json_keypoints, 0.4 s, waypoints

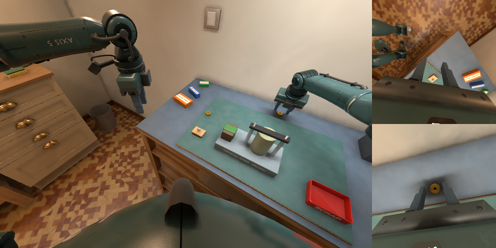R 632 -490 34, 28 -20 -94, -58 -82 0, 43. L 474 134 203, 0 0 -100, 100 -2 0, 38. Base. Head -1 46. Camera 110 -2 491, 69 -2 -72, -2 -100 0
{"right": {"points": [598.9, -466.4, 147.1, 650.5, -464.9, 34.3, 614.4, -516.0, 34.5]}, "left": {"points": [473.2, 133.9, 323.3, 502.7, 133.1, 203.4, 444.6, 134.3, 203.2]}, "base": [0.0, 0.0, 0.000], "head": [-0.023, 0.808]}

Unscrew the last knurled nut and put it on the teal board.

{"right": {"points": [600.5, -468.2, 128.1, 652.0, -466.7, 15.4, 615.9, -517.7, 15.5]}, "left": {"points": [473.2, 133.8, 323.3, 502.7, 133.1, 203.4, 444.5, 134.3, 203.2]}}
